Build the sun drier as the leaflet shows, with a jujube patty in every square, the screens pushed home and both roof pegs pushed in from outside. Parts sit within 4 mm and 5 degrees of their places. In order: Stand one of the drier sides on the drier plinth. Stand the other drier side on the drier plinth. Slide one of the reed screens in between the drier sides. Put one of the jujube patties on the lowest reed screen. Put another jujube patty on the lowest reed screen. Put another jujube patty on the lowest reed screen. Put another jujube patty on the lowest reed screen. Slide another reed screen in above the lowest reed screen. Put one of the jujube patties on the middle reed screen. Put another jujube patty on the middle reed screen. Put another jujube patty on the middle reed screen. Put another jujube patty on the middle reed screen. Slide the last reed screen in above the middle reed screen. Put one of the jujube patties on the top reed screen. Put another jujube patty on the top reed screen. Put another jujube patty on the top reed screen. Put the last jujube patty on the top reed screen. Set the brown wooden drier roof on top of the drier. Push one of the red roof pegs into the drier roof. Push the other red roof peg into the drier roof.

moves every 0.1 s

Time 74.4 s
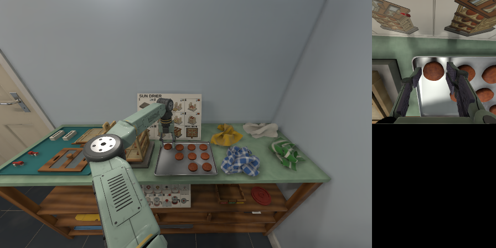C533 R471628392500599488600500502053e441568314

hold
hold
hold
R500498500500500500497
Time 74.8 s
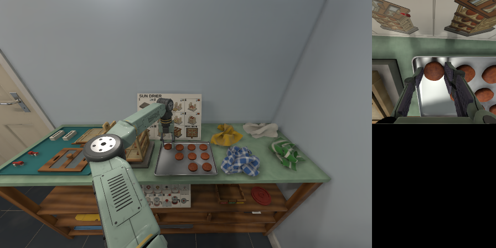C533 R471628392500599488600500502047e441568315

R500488500500497500500
R499477500500494500500
R496469497500489500500
R493466495500484500500
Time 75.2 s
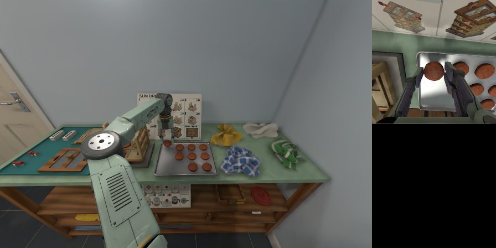C533 R470619392501599488599500511047e441563314

R489465493500482500500
R488465492500482500500
R487464492500481500500
R486465492500482500500
